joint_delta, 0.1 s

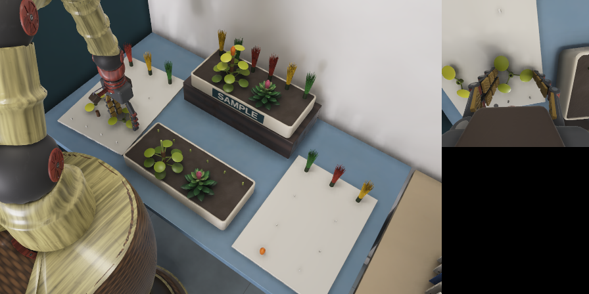R joints -34 31 56 76 -1 17 40, 449 286 31, 0 -1 -100, -8 -100 1, 84. Torso joints 379. Base. Camera -54 -436 1053, 48 32 -82, 58 -81 3

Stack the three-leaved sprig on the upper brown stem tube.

R502473498519504508494495 B500500500
